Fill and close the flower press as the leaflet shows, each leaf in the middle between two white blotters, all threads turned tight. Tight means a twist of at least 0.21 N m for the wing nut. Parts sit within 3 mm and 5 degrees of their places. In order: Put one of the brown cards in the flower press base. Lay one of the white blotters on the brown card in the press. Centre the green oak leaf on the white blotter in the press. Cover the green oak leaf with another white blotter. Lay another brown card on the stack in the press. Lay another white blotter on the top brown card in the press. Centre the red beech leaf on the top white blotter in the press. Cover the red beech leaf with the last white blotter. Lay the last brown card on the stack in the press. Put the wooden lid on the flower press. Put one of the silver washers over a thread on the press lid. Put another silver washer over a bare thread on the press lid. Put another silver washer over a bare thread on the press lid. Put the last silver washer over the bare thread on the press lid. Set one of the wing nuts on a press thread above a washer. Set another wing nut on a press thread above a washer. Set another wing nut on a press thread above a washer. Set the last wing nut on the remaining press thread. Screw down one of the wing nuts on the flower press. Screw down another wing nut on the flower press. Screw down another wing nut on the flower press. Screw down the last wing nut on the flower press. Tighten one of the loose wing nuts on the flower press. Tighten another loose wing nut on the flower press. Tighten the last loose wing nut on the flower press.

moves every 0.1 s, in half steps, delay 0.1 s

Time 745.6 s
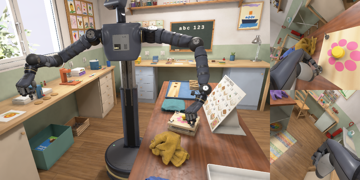C521 R351587470499600500489500401000t521544580i517548625m506543574r490540566l478539560e349554573 L580641472511596476591500540000t515464623i516443624m506457569r490459560l479459554e600532535

L498480498507386507500r500501505l500501502
L500482496509386513500t500499500i500500501m500499503l501501504
L506488497506386519500t501493499i501505499m500500501r500500501l501501503e506520525
L508494497504384524500t500497500i500503500m500500501e498518504
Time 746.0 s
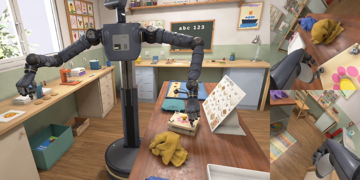C521 R350587470500600500489500401000t521544580i517548625m506543574r490540566l478539560e349554573 L580637472517598495531500595008t515469624i515437626m507456574r490460566l479461559e606533547

L506500497497384528500t501495499i501506498r500500499e492520495
L506502501491384529500t500501501i500499501
L504502502485384527500
L504502504482384522500i499498501
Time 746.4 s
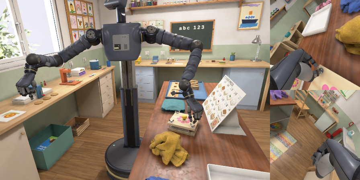C521 R351586470499600500489500401000t521544580i517548625m506543574r490540566l478539560e349554573 L581636472497600498448501586002t515466624i516441625m507456574r490460566l479461559e604537547

L499504506478384518500e474538475
L497508506479392512500
L498524504487430505500
L500542502r500500501
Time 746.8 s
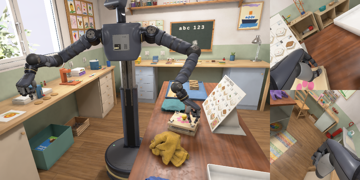C521 R351587470499600500489500401000t521544580i517548625m506543574r490540566l478539560e349554573 L581637472494597478403499523004t515467625i515440626m507456574r490460566l479461559e599546543

L500532500
L500514500500504500500t500497499i501503499
L500504500502518498500t500498500
L500502500506532499500
